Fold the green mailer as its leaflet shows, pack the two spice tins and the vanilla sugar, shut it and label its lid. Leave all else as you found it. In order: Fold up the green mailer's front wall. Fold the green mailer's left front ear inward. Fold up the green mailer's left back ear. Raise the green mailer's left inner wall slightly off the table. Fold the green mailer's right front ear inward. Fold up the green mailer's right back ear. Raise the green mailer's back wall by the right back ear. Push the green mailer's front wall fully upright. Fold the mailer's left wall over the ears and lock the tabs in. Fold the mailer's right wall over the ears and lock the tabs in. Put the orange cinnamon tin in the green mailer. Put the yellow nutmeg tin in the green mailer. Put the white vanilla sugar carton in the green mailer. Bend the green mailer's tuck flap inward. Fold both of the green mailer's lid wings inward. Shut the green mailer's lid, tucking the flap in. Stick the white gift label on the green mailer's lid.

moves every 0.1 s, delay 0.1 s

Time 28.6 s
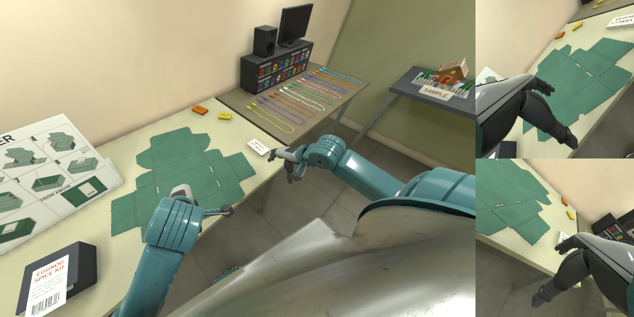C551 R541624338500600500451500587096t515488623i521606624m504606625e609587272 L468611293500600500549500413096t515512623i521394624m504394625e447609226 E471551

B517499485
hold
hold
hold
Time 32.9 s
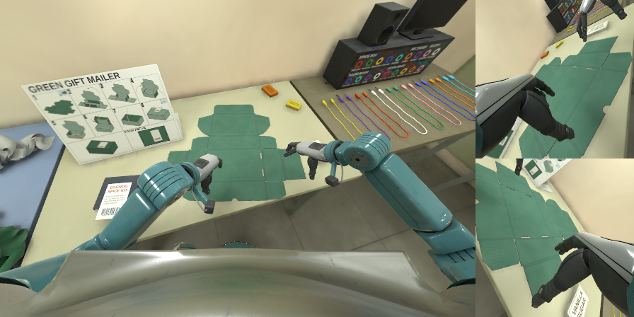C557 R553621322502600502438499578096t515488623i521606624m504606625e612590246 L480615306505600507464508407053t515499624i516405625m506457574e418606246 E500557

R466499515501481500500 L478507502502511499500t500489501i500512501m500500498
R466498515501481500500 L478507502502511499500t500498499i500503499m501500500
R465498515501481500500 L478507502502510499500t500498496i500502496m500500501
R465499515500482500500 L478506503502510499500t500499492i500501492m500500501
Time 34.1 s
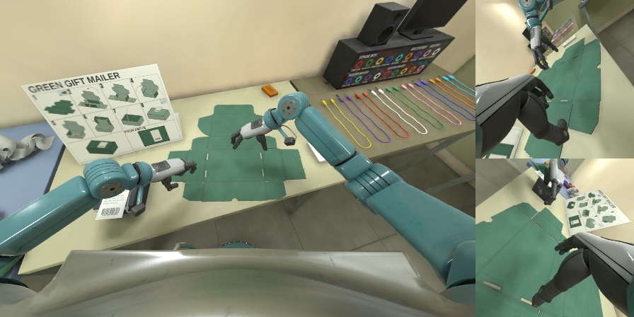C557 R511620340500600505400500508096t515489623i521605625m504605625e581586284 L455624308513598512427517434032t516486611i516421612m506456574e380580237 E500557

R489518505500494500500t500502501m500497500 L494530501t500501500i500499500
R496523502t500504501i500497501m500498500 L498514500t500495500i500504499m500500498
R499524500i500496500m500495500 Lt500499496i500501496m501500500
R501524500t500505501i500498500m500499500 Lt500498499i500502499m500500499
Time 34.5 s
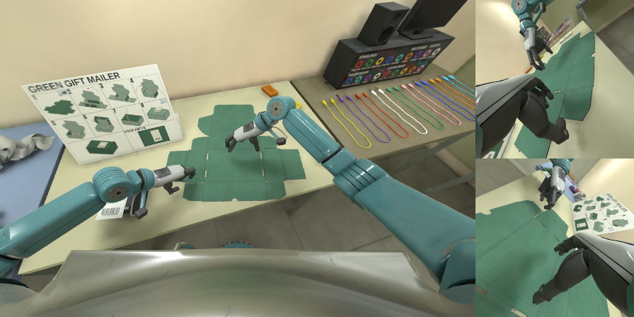C557 R506628342500600504400500501095t515493624i521601626m504603625e573585287 L452633309513598511426518435027t515482610i516425611m506456573e380580236 E500557

R500521500t500501500i500501500m500499500 Lt500505499i500496499m500500501
R500519500t500502500i500499500m500499500 Lt500502499i500498499
R500516500t500508501i500493501m500496500 Lm500500501
R500515500t500499500i500498500m500497500
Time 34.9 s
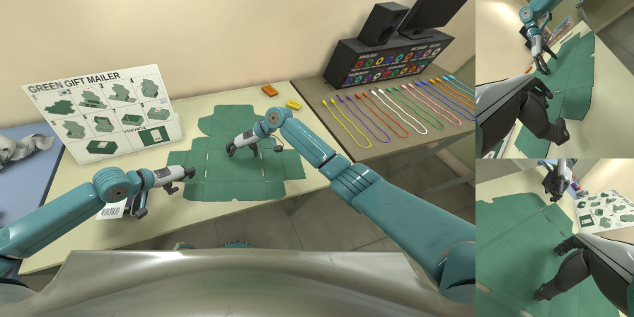C557 R506636342500600505400500501089t515496625i521599626m504601625e572588286 L452634309513598511426517435030t516484608i516422608m506456574e380580236 E500557

R501515500
R502520499i500503499
R503521499
hold
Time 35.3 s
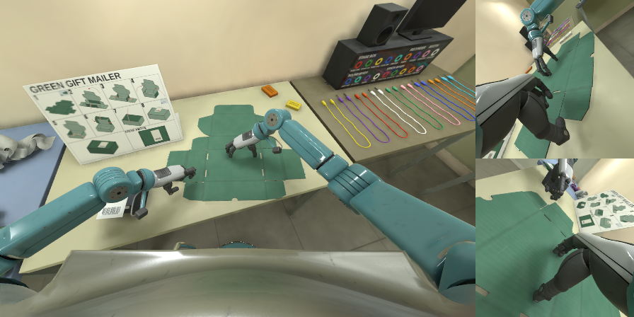C557 R505637343498600506400498501088t516494625i521595626m504598625e571588286 L452634309513598512426517435030t516484607i516422608m506456574e380580237 E500557

Rt499502499i500505498
Ri499506498m500501500
R505521499t498503500
Ri500504500
Rt497505501i500499501m499502502
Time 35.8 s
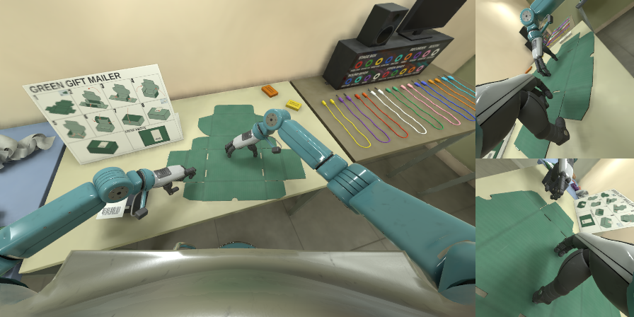C557 R505637344499600506400499501092t516492623i521600624m505598624e570588286 L452634309513598512426517435030t516484607i516422608m506456574e380580237 E500557

R506520499499500499500t497506501 L500500504
Ri500497501
Rt497507502i500497501m499502503
hold
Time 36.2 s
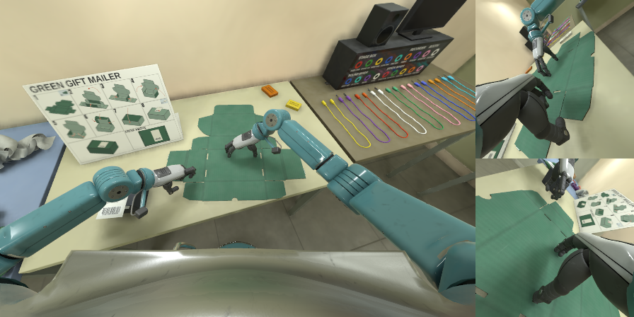C557 R505637344499600506400499501092t516492623i521601625m505598624e570588286 L452633309513598512426517435030t516484607i516422608m506456574e380580237 E500557

Rt497508502i500497501m498503503
Rt496508501
R505521499t496508501i501498500 L501505502
R505522499t496509501m498503502 L501515501500501500500
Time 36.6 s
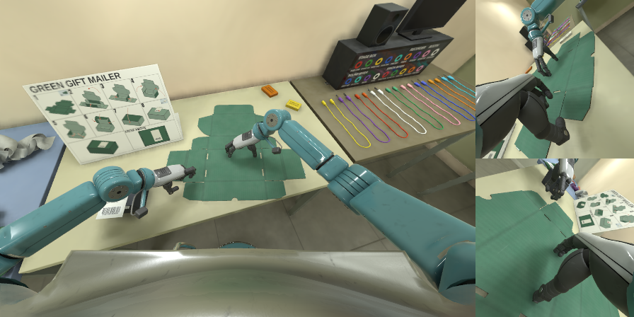C557 R505637344498600507400498501090t516493624i521598626m505598625e571588286 L452633309513598512426517435030t516484607i516422608m506456574e380580237 E500557

L502521500
L504519500
Rt496510501m498504502 L505512501
Ri500501500 L506506502
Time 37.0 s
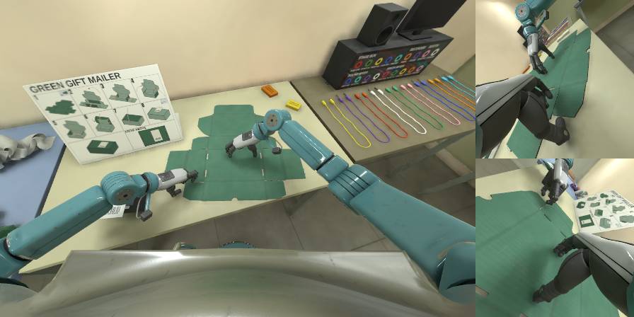C557 R505637344498600507400498501090t516493624i522597626m504598625e571588286 L453640309513598512426518435030t516484607i516422608m506456574e382583237 E500557

L507504503
Rt496511502 L508503503
Rm499504501 L509503503
Rm499504501 Lt503498499
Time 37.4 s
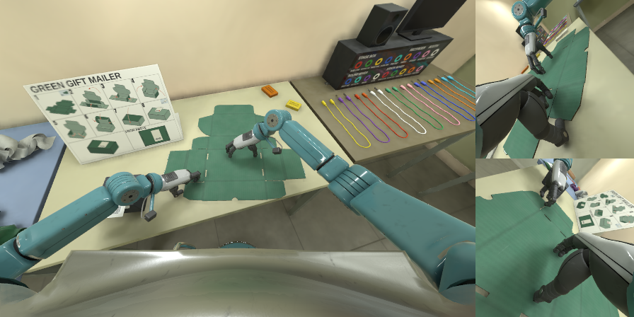C557 R505637344498600507400498501090t515493624i522598626m504598626e571588286 L455641309512599512425517435031t514486607i516422608m506456574e384585237 E500557

Rt496512502 L507502502500499499500
Rt499512501 L505499502500499502500t504496499
Ri499501500 L506495502500500504500t505496499
L506491503500500506500
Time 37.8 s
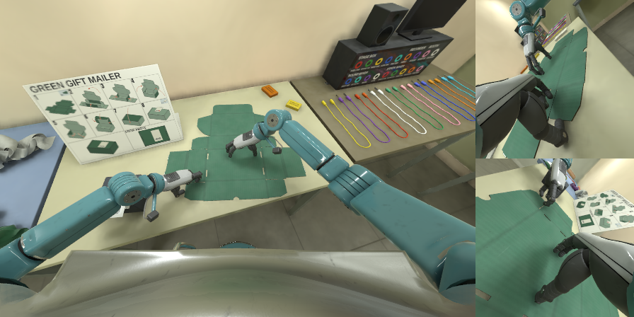C557 R506637344498600507400498501090t512494624i522598626m503599625e571588286 L456641309510599511425515435031t513485608i516422608m506456574e385586237 E500557

Rt501513502 L507489503500499507500t505496498
Rt502513502 L508489503500499509500
Rm500503502 L509489503500499510500t505496497
Rt504513503 L511488503499499510500t505496497
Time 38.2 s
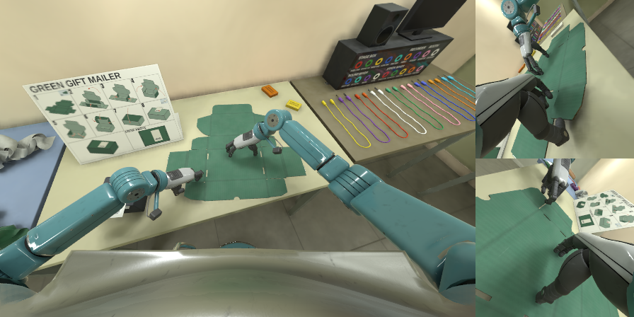C557 R506637344498600507400498501090t511494624i521599626m503599625e571588286 L457637309499599511424507435031t515485608i516422608m506456574e387588239 E500557

Rt505513503m501503502 L513489503499499510500
Rt506514503i500499500 L515490503500500511500
L511492502500500507500
Rt507514502 L498493501500499497500
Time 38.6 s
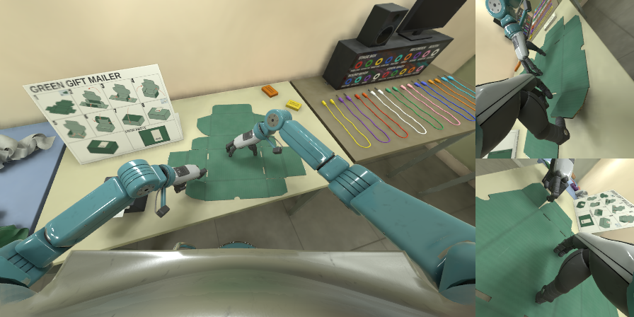C557 R506637344498600508400498501090t511494624i521599626m504599625e571588286 L459632309483598511424494436030t516484607i516422608m506456574e393593246 E500557

Rt507514502 L486498500500499488500
Rt508514502 L481504498502498484500t501500499
Rm500502501 L482510496503498483500t497503501
Rt508514502 L483515495503498484500
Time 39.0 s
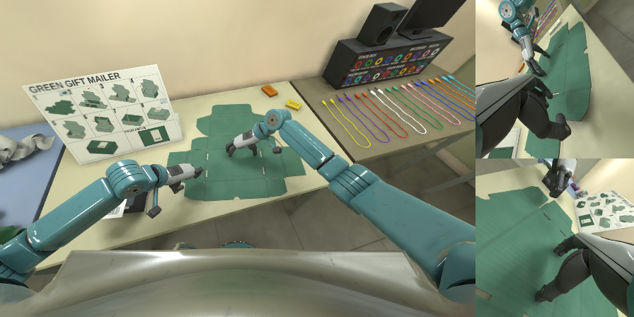C557 R506637344498600508400498501089t512495624i521598626m504600625e571588286 L456630308494599512424503435026t520480605i516422608m506456574e386587240 E500557

Rt509514502 L485514496502498486500t497503501
Rm500501501 L491508499501498492500
Rt510514502
Ri501501500
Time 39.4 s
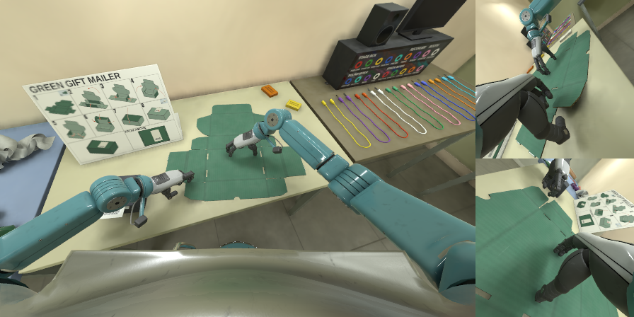C557 R506637344499600508400499501089t513495624i521598626m505600625e571588286 L451635306512598515428519433030t516484607i516422608m506456574e379580232 E500557

L500501502
Rt510513502m499500502
Rt511513502
hold
L499502501
Rt511513502m499499502
Rt512513502
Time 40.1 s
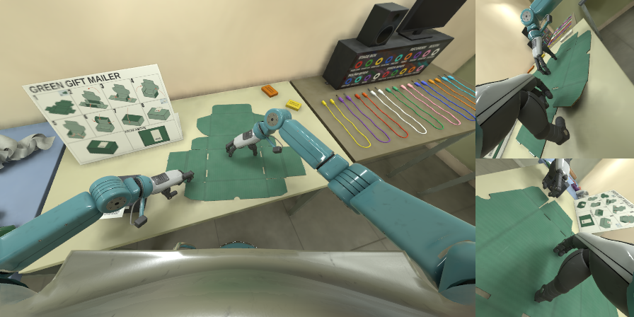C557 R506637344499600508400499500090t513495624i522599626m505600625e571588286 L451635306512598515428520433030t516484607i516422608m506456574e379580232 E500557

Rm498499502
Ri500500499
L500502501
Rt513513502 L506508496503496498500
Ri499500500 L514514490506491496500
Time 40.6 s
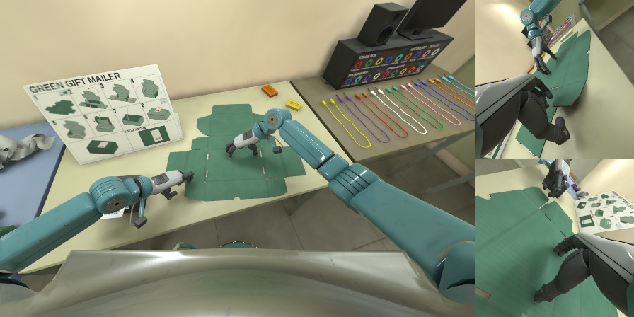C557 R506637344498600508400499500090t514494624i522598625m504599625e571588286 L451635306512598516429520433030t516484607i516422608m506456574e379580231 E500557

L520513490508488494500
Ri500500501 L521507496508486493500
Rt514513501 L522502502507486493500
L523500506506486494500
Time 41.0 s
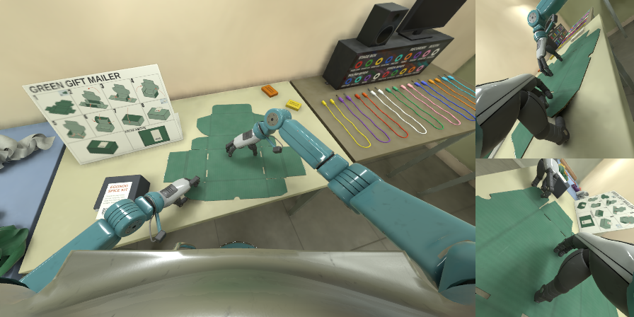C557 R506637344498600508400498499090t514494624i521599625m504599625e571588286 L459639303517594529444533424030t516484607i516422608m506456574e391591217 E500557

Rm499499501 L525501506504485494500
Rt513513502 L526502504502485493500
L526503504500485494500t502500500
L526503505498486494500
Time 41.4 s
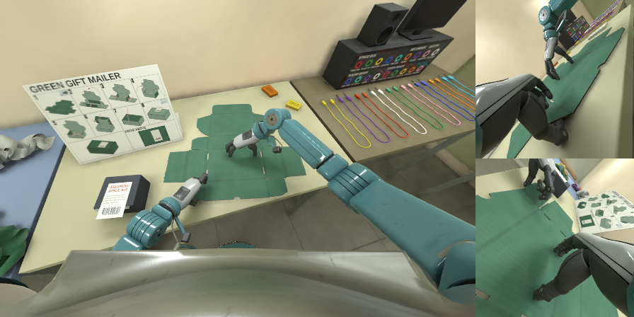C557 R505637344499600508400499500088t517495624i521598626m504598625e570588287 L469638305518591537464541416030t513484607i516422608m506456574e414601205 E500557

L528503505497487495500t504500500e554507491
Rt509512501 L529502506497488495500t506500500e547504496
Ri500500499 L521502506499492496500t507500500e534502498
Rt508511501 L510502504500496498500t505499499e516500499
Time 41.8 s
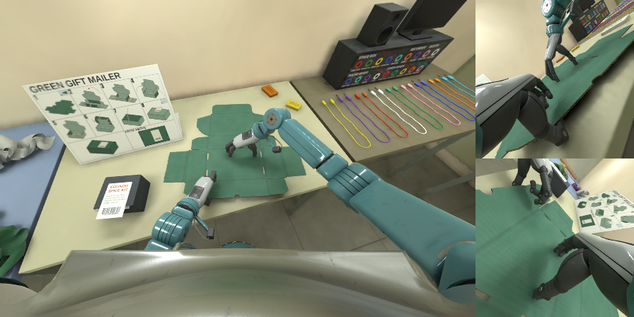C557 R505637344499600507400499500088t518496625i521599626m504598625e570588287 L479638306517592536482539410031t515485608i516422608m506456574e436604201 E500557

Le504500499
Rt507511502m499500502
hold
Rt506511502i500500501 Le496500502
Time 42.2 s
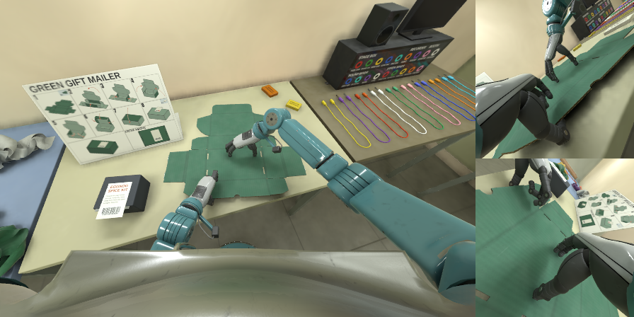C557 R505637344499600507400499500088t518496625i521598625m504598625e570588287 L480638306517592536483539409030t516484607i516422608m506456574e440604200 E500557

Le482502507
Rt505510502 Lt503499498e470503514
Rm499501502 Le465503518
Rt505509501 Lt502499498e464502522
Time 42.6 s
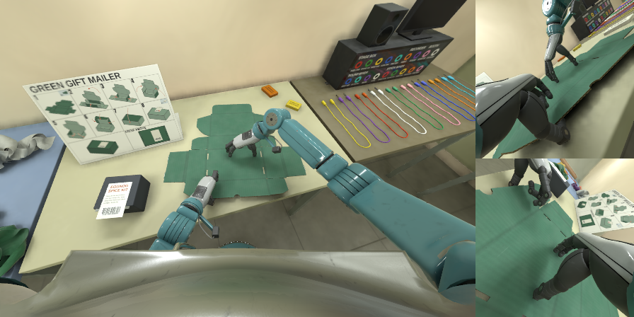C557 R505637344499600507400499500087t517496625i521598626m504598625e570588287 L480638306517592537483539409030t517484607i516422608m506456574e433605203 E500557

Rt504509501 Le464501525
Lt501500499e464499528
Rt504509501 Le466497531
Rt504508501 L505500504498498499500t500500499e481500529
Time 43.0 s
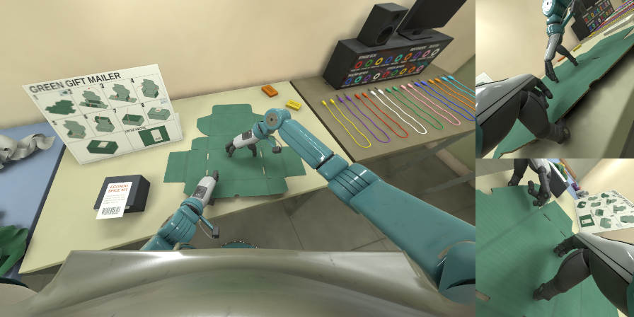C557 R505637344499600507400499500088t517496625i521598626m504598625e571588286 L480638306517591537484539410029t517483607i516422608m506456574e418605213 E500557

Rt503508501m500502501 L512498506493493499500e508507521
L514492509489490501500
Rm500503501 L509485511487490504500
L503481515486492505500
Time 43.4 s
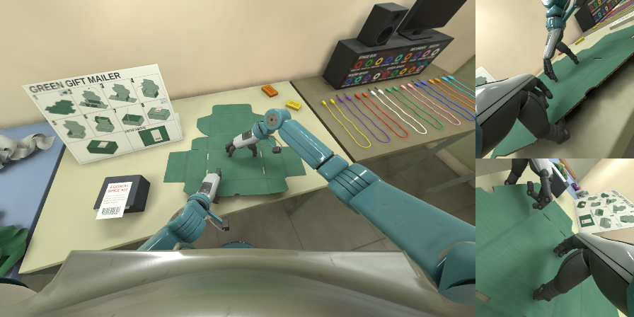C557 R505637344499600507400499501088t516495624i521598626m504598625e571588286 L484637308513595528493530405029t517483607i516422608m506456574e418607222 E500557

Rt502508501 L500481518486492506500t500501499e528507538
Ri500500499 L499483523486493507500e524503548
L499486527486493506500e519499555
Rt502508502 L498489532488495504500e511494556
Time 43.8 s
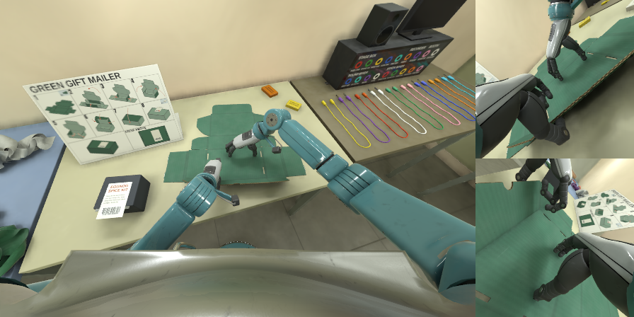C557 R505637344499600507400499501088t516496624i521598625m504598625e571588286 L483630314503599511502511401030t516484607i516422608m506456574e429610236 E500557

Rm501503502 L498494536491497502500e500489553
Rt502508502 L497500538e492485547
Rt501507501 L497507537497499500500e493487535
Ri500500501 L497509531t501498499
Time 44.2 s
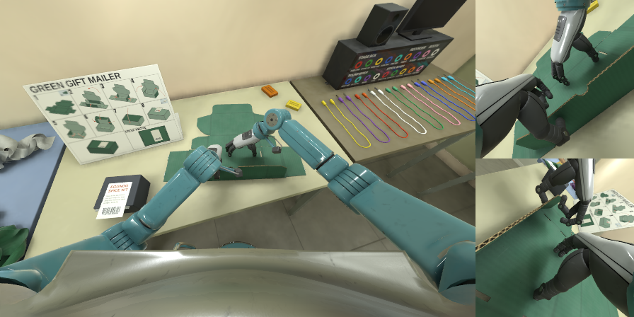C557 R505637345498600508400498501087t516496625i521598625m503598625e571588287 L482628326500600501506501400032t516486607i516422608m506456574e431607257 E500557

Rm502503502 L497510520
Rm501500500 L498503503
L500493483
Rm499499501 L499493472501502501500
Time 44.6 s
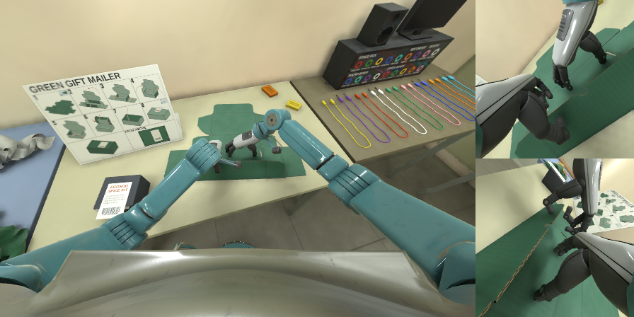C557 R505637344499600507400499501090t515495624i521599626m505600625e571588286 L482629329501600500507500400030t517484607i516422608m506456574e430605261 E500557

Rm499499501 L497497471503504501500t499499499e490507476
L493501475506507502500
Rm499498501 L488503481508511503500t499500499
Ri500500499m499498501 L485505486510513503500
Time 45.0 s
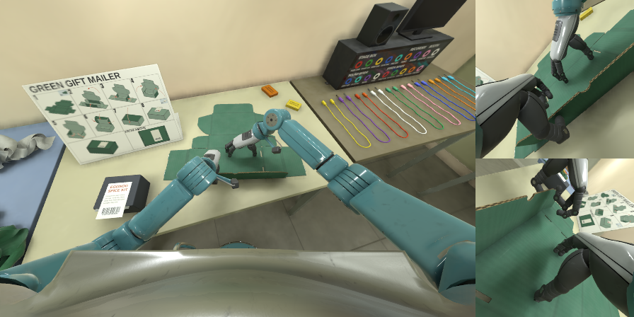C557 R505637344499600507400499501090t514495624i521599626m505600625e570588286 L480628318499600507499507400028t516482606i516422608m506456574e426607252 E500557

L485505488511514503500t500501500
Rt503508502 L485504487511514503500
Rm499497502 L485504487511514503500t500502501
Rt504508502 L488504490509512502500
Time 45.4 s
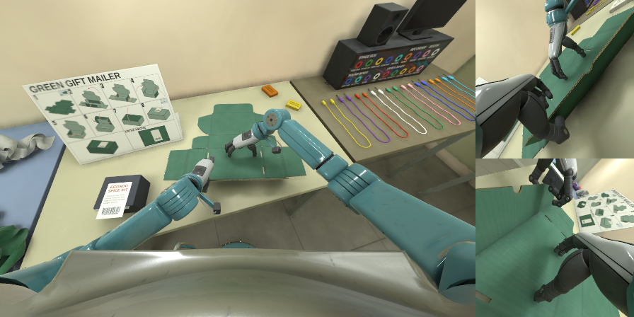C557 R505637344499600507400499501090t514494624i521599625m505600625e570588286 L474629312498597523479522405029t516483606i516422608m506456574e410604243 E500557

Ri501499501
Rm499497502
hold
Rt504508501
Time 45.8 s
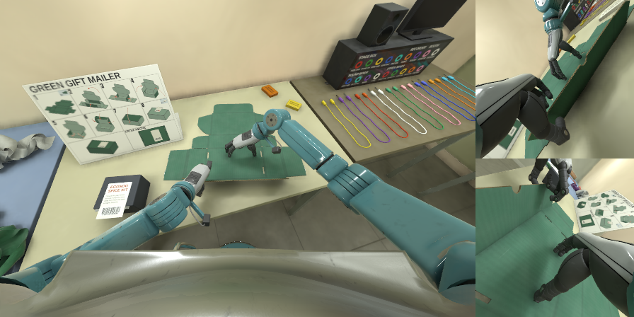C557 R505637344499600507400499501090t515494625i521599625m504600625e570588286 L472629310499596530471528408030t516484607i516422608m506456574e402600238 E500557

Rm499496502 L499502502500501501500
L492505503504505502500
Rm498496502 L485509505508510504500
L481512505510513506500
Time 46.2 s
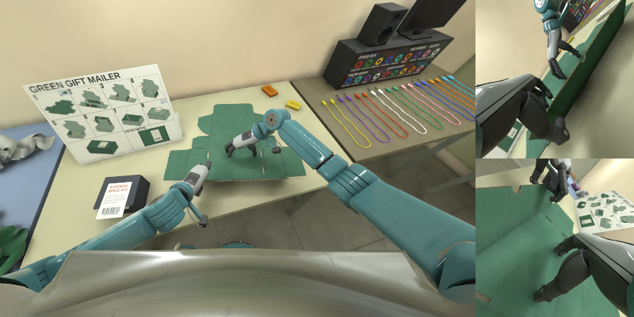C557 R505637344499600507400499500090t515494624i521598625m504600625e570588286 L470630311498594533466531411030t516484607i516422608m506456574e400599238 E500557

L481512506511513506500
L482509508509513505500
Rt505509502m499496502 L484505512507512505500
Ri499500500m499495502 L489500521504512506500
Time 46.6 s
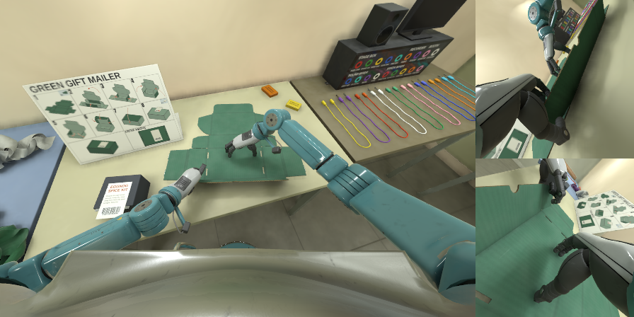C557 R505637344499600507400499500090t514494624i521598626m504600625e570588286 L462633314498588547448539424030t516484607i516422608m506456572e389591235 E500557

L497495526501513507500m500500503
L505493527500514508500
L511493524499515509500m500500504
Ri501500500 L517493520499516509500m499500505
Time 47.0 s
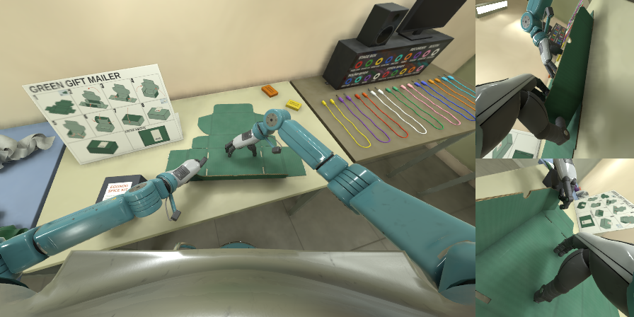C557 R505637344498600507400498500090t514494624i521598625m504599625e571588286 L462630322498587550430534437030t516484607i516422608m506456573e385585245 E500557

Rt506510502 L521493517499516509500m500500502e504487538
Rm499495502 L525495512499516508500m500500499e508489537
L527498508499516508500
L529501503499516509500t499499499m500500499
